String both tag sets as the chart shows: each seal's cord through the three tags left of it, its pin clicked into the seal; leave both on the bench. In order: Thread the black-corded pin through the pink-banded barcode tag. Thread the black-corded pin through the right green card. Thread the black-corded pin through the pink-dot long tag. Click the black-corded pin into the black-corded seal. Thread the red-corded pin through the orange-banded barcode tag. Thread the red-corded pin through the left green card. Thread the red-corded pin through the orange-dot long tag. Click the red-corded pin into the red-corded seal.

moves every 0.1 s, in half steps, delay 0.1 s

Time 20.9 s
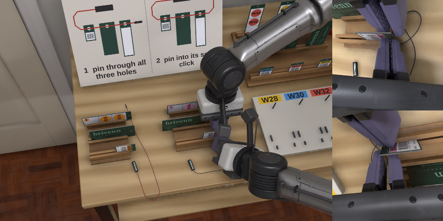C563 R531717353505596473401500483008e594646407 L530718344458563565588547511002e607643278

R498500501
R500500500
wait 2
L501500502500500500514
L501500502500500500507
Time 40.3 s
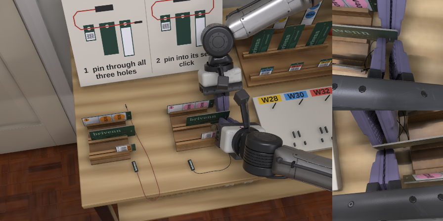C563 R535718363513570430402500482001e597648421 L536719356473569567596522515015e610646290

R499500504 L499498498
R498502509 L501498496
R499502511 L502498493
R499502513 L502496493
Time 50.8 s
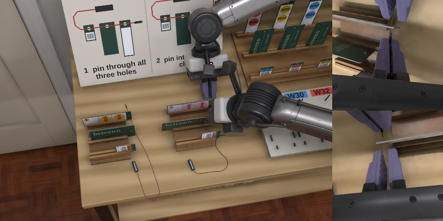C563 R527718374511578438402501483007e592648426 L528716360460587530592537513002e614648311

R501500498 L500502506
L500502508
R501502498 L498500509
R499502498 L498500509
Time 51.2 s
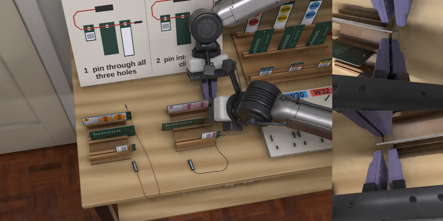C563 R527718374511578438402501483007e593648426 L528717362460587530592537513002e614648312

L496500509
R499500498501500502500 L496498509
R501500498 L496498507
L501500504
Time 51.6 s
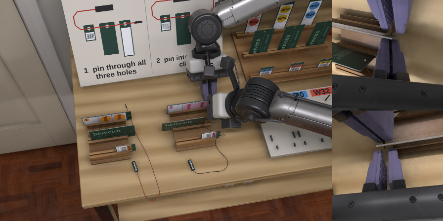C563 R527718373511578438402500483007e593648426 L528716363460587530592537513002e614648313

R501500498 L505502503
L502502501
L496502501
R499502498 L498500501
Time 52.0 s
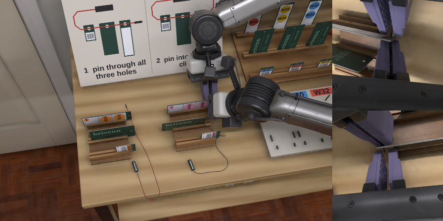C563 R527718373511578438402500483007e593648426 L528717364460587530592537513002e613648314

L502500501
L504502501
L498502501
hold
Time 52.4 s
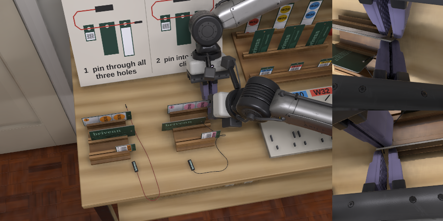C563 R527718373511578438402500483007e593648425 L528717364460587530592537513002e614648314

L498500501
hold
hold
hold
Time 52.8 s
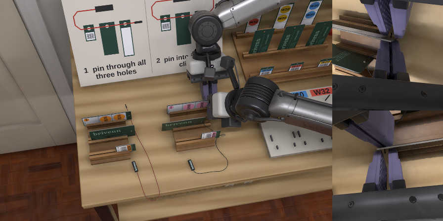C563 R527718373511578438402500483007e593648425 L528717364460587530592537513002e614648314

hold
hold
R502500499500500500492
hold
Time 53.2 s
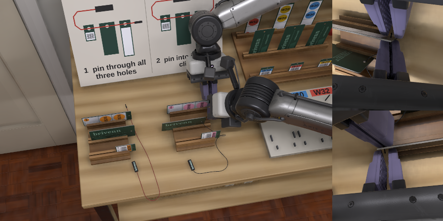C563 R527718373511578438402500483007e593648425 L528717364460587530592537513002e614648314

R501498502
hold
L500500500
R501500502
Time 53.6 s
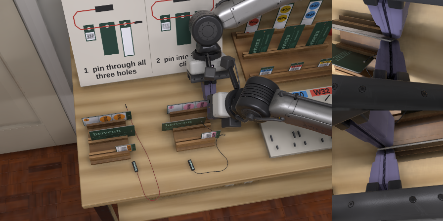C563 R527718372511578438402500483001e593648425 L528717364460587530592537513002e614648314

hold
hold
hold
hold
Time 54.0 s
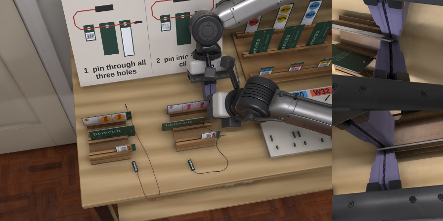C563 R527718372511578438402500483001e593648425 L528717364460587530592537513002e614648314

hold
hold
hold
L500500500500500500514
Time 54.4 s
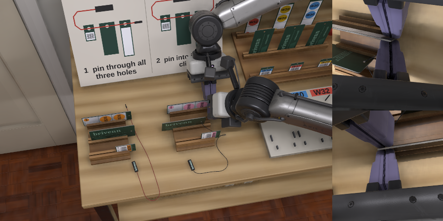C563 R527718372511578438401500483001e593648425 L528717364460587530592537513002e614648314

L500500500500500500507
hold
hold
hold
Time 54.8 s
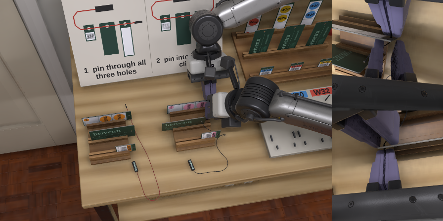C563 R527718373511578438401500483001e593648426 L528717364461587530592537513014e613648314

hold
hold
R499500502
R499500504 L501500498
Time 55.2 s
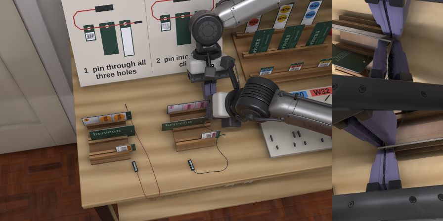C563 R527718373511578438402500483001e593648426 L528717364460587530592537513008e614648314

R498500509 L501498496
R499502511 L502498491
R497502511 L500496494
R497502513 L500494494
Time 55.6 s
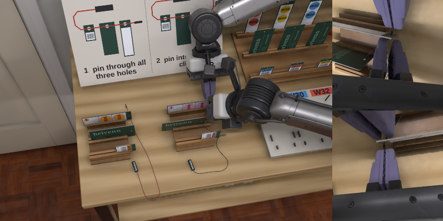C563 R527718375511578438402500483001e593648426 L528717363461587530592537513008e614648313

R505500517514516496500 L505478495e509498487
R516498521531534494500 L512460491e520498482
R526498518541546491500 L521448484505500495500e525496470
R526498520545550490500 L523446477513500488500
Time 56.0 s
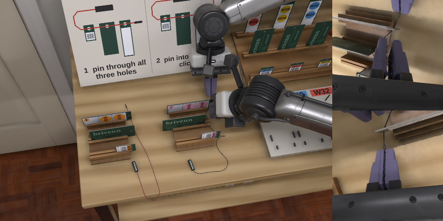C563 R529718378505586449400504498001e597648427 L530711361461587530592537513008e616647311

R527502522545550490500 L516458469521502484500
R531506523545550490500 L511476464526502481500
R537512523545550490500 L495490458525500479500
R537514523545548492500 L474496451519496480500
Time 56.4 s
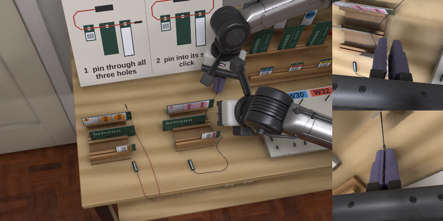C563 R535719383498597477407506535001e608647419 L533703355472586543596523517008e619647301

R528518519536538494500e517492462 L460498453514494484500
R518520512522524496500e503496481 L463502456510494485500
R508514506512510497500 L469502469509496487500
R502506501 L474502474506498492500
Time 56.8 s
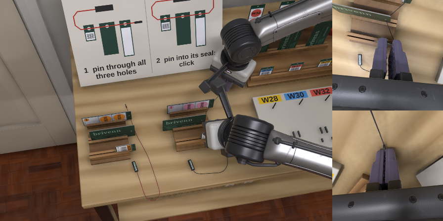C563 R540723387500600500418500557001e612646411 L525703345481584551597509523008e609647293

L485502483503498495500
hold
hold
L500500500
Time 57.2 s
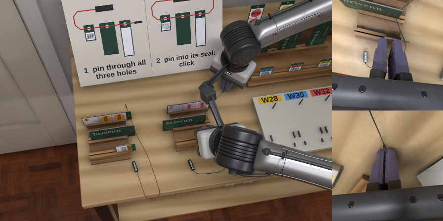C563 R540723386500600500418500557001e612646410 L523703343482583552597506524008e607647292

hold
hold
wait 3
R500500500500500500515 L487500491501500498539
L472502483503498495500
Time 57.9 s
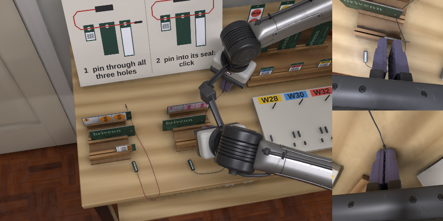C563 R540723386500600500418500557001e612646410 L523703343482583552597506524008e607647292

L463500477505498495500
R498498501500498500500 L468500480505498495500
R498486501500480500500 L472500483503498495500
R494476502500456500500 L479502485503498495500
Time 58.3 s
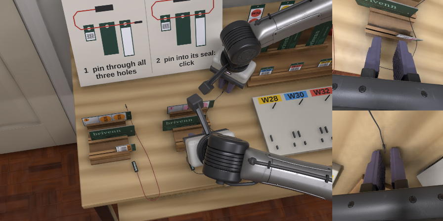C563 R540723386500600500417500556016e612646411 L517703339484582554597502525026e601646291

R488478503500430500500 L488500493
R485486504500414500500e465512563
R484492500500406500500e456510568
R483492498500404500500e451508563
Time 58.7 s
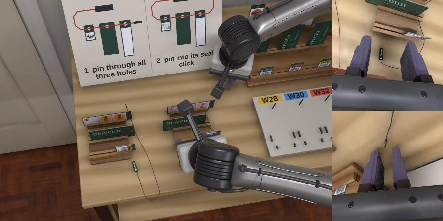C563 R538718387500600500400500507016e607648423 L515704337486582555597500526047e598646291

R484492494499404498500e449504557
R483492492499406498500e448500552
R485492490500406500500e446498546
R487492489500410500500
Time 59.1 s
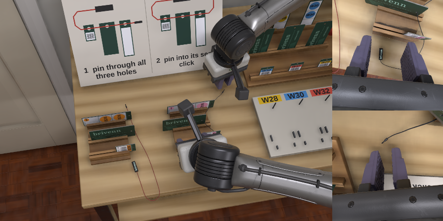C563 R535717386500600500414500449016e599648431 L515704337485582555597500526047e598646291

R494494493500442500500
hold
R501500498 L500500500
R499500498499500498500
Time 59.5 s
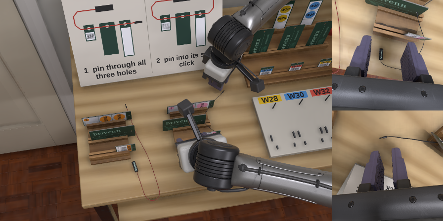C563 R533716384499600500443500418016e592648437 L514704337485582555597500526047e598646291

hold
hold
hold
hold
R500500500500498500500
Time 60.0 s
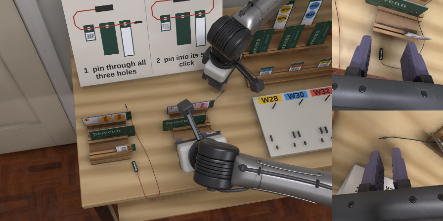C563 R533716384500600500443500418016e592648436 L514704337486582555597500526047e598646291

R500500500500492500500
R501502498500482500500e500500500
R501502496500472500500e503500495
R502502493500462500500e503500495
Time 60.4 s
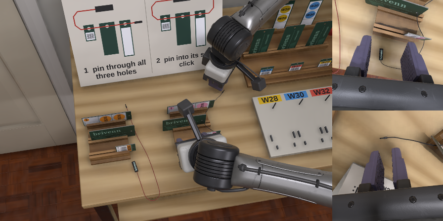C563 R533716384500600500453500412016e592648436 L514704337486582555597500526047e598646291

R500500494500454500500e501500496
R500500494500446500500e500500494
R502500491500440500500e500500494
R503502489500436500500e500500494
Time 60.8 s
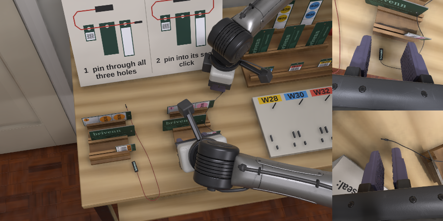C563 R534716382500600500483500401016e592648435 L514704337486582555597500526047e598646291

R501502489500432500500e500502492
R501500489500432500500e500502492
R501500489500432500500e500500494
R502500491500434500500e500500494
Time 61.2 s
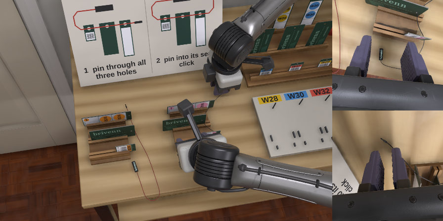C563 R534716380500600500536500407016e592648434 L514704337486582555597500526047e598646291

R502500491500438500500e500500494
R502500491500444500500e500500494
R502500491500450500500e498500494
R500502494500458500500e498500494
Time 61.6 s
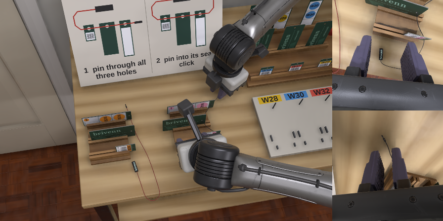C563 R534716378500600500568500426016e592648433 L514704337486582555597500526047e598646291

R499502496500468500500
R499500498500478500500e501500498
R500500500500488500500
R501500498
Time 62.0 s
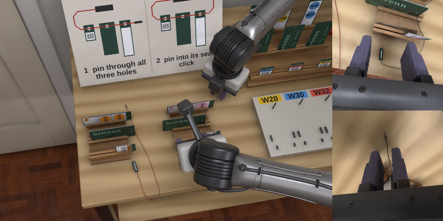C563 R534716378500600500582500442016e591648432 L514704337485582555597500526047e598646291

hold
hold
hold
R500504500 L503510487482496495471
R500508500 L506518476462494490500
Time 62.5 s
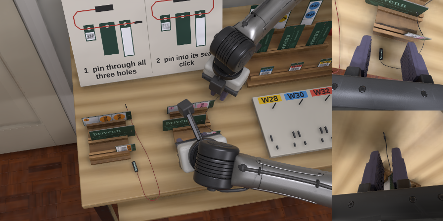C563 R534717377500600500582500443016e591648432 L514704337486583555597500526047e598646291

R499510498 L505522472453492486500
R498510499 L505522472453492486500
R498510499500498500500 L505524472452492484500e472500512
R499510498 L507526473455494485500e470500512
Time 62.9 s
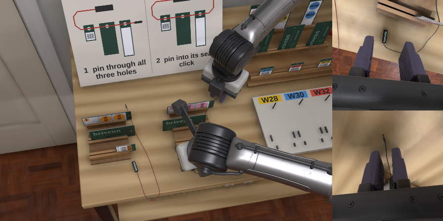C563 R534719377500600500582500443016e591648431 L516708331492597524595500531036e595647293

R499508498 L504536478463494487500e472500518
R499506498 L505546486475496490500e475500521
R500506500 L502548493486498495500
R499506498 L501540498
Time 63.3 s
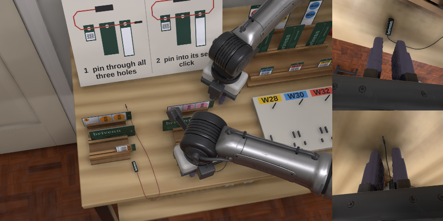C563 R534721377500600500583500444016e590648430 L517718327500600501594500535018e588647297

R499504498 L501524498
hold
L499500502
hold
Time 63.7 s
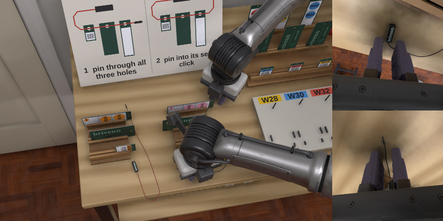C563 R534721377500600500583500444016e590648430 L517721327500600500594500535018e588647298

hold
hold
R504506505500498500500 L500504500
R506510509 L502510499500502500500
R506512509 L500512500
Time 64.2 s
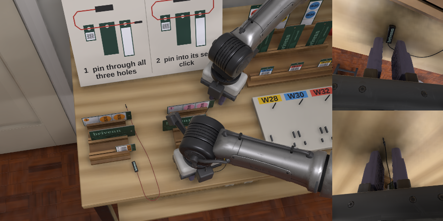C563 R534722377500600500583500444016e590648430 L517721327500600500594500535018e588647298

R502510501500498500500 L500512500
R500508500 L500508500
R500506500 L500506500
R500504500
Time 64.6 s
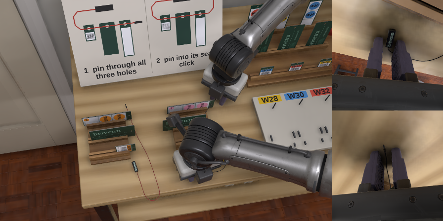C563 R535724378500600500584500445016e590648431 L517723327500600500594500534018e587646299

hold
hold
R500504500500500500484 L500502500498500501483
R500502500
L500502500500500500500
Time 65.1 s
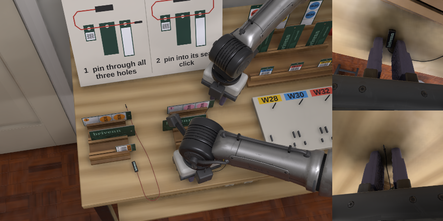C563 R535724378500600500584500445016e590648431 L517723327500600499594500534018e587646299

hold
hold
L499502498
hold
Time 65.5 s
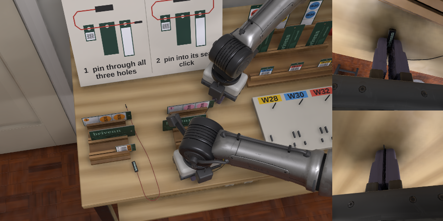C563 R535724378500600500584500445001e590648431 L517723327500600500594500534008e587646299

hold
hold
hold
L502480499
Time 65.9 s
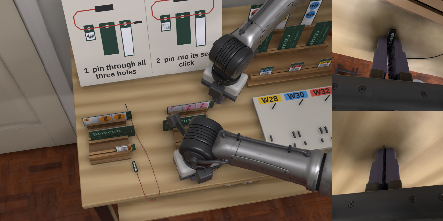C563 R535724378500600500584500445001e590648430 L517723327500600500594500534008e587646299

L506460500502498499500
L533456508505492496500
R501500502498502501500 L564464516509486494500e561504488
R495484512498512501500 L587470522512484491500e576504490
